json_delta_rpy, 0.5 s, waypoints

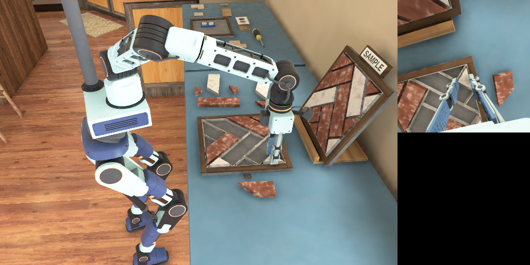R 421 -432 904, 1 0 -100, -28 -96 0, 31. Base. Camera -28 -1061 1609, 24 74 -63, 94 -33 -3

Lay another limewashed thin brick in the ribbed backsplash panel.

{"arm": {"position": {"x": 0.0, "y": 0.1, "z": -1.4}, "grip": 0.33}, "base": {"forward": 0.0, "left": -0.2, "turn_left": 0.0}}
